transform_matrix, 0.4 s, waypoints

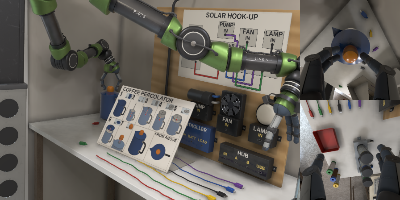R 544 -692 1064, 1 2 -100, 100 4 1, 126, tips 0 -75 146, 12 74 147, -12 74 147. L 610 457 1006, -1 1 -100, 79 -61 -2, 49, tips 0 34 145, 12 -32 147, -12 -32 146. Base. Camera -375 -1247 1382, 59 78 -22, 81 -59 7
right matrix: -0.040 0.999 0.010 0.544 0.999 0.040 0.017 -0.692 0.017 0.011 -1.000 1.064; gripper: 0.126; thumb: 0.000 -0.075 0.146; index: 0.012 0.074 0.147; middle: -0.012 0.074 0.147
left matrix: 0.611 0.792 -0.015 0.610 0.792 -0.611 0.005 0.457 -0.005 -0.015 -1.000 1.006; gripper: 0.049; thumb: 0.000 0.034 0.145; index: 0.012 -0.032 0.147; middle: -0.012 -0.032 0.146
base: 0.000 0.000 0.000

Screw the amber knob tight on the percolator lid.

right matrix: -0.041 0.999 0.004 0.544 0.999 0.041 0.027 -0.693 0.026 0.006 -1.000 1.064
left matrix: -0.271 0.963 -0.003 0.610 0.963 0.271 0.006 0.456 0.006 -0.001 -1.000 1.007; gripper: 0.039; thumb: 0.000 0.030 0.146; index: 0.012 -0.027 0.147; middle: -0.012 -0.027 0.146
